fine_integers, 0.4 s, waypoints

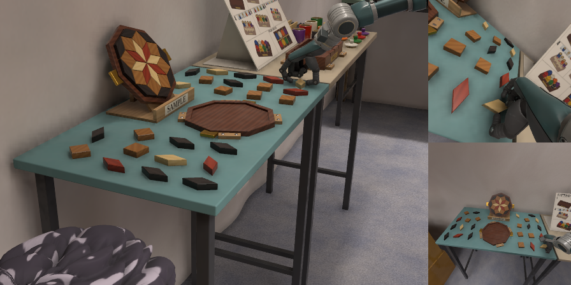R 550 -386 0, 0 0 -100, 99 -10 0, 24, tips 16 20 106, 17 74 108, 6 44 74, -10 40 66, -22 39 60. Base. Camera 157 1147 479, 36 -85 -39, -92 -40 1
54993,-38590,28,-23276,-21025,16,2397,1630,1975,10622,1662,7370,10777,617,4374,7423,-1006,3995,6621,-2162,3936,5971,0,0,0

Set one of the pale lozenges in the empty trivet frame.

54939,-38578,-977,-23293,-21017,1,2481,1626,1990,10621,1583,7485,10774,618,4375,7434,-1012,4007,6542,-2140,3935,5982,0,0,0
